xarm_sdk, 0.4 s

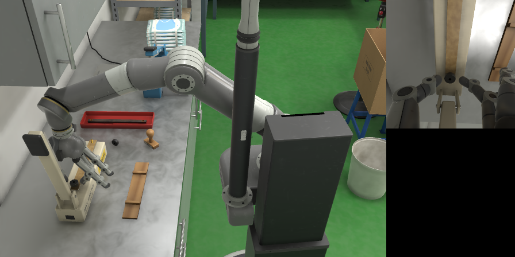R 103 663 1014, -9 1 -100, -14 -99 0, 38, tips 0 -32 176, 30 112 168, 0 29 178, -30 114 166. Base. Camera -863 333 1980, 77 -5 -63, -8 -100 -2
arm.set_servo_cartesian([103.2, 662.9, 1014.3, -179.9, 5.2, -8.2])
arm.set_gripper_position(212)
arm.move_thumb(0.0, -32.0, 175.7)
arm.move_index(30.3, 111.9, 167.5)
arm.move_middle(0.0, 29.4, 177.7)
arm.move_ring(-30.3, 114.5, 165.7)
base.move(0.0, 0.0, 0.0)

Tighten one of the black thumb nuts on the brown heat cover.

arm.set_servo_cartesian([102.0, 661.0, 1014.4, -180.0, 4.7, -8.2])
arm.set_gripper_position(159)
arm.move_thumb(0.0, -26.6, 175.7)
arm.move_index(30.3, 124.5, 157.3)
arm.move_middle(0.0, 24.1, 177.9)
arm.move_ring(-30.3, 124.7, 156.4)
base.move(-0.1, 0.0, 0.0)
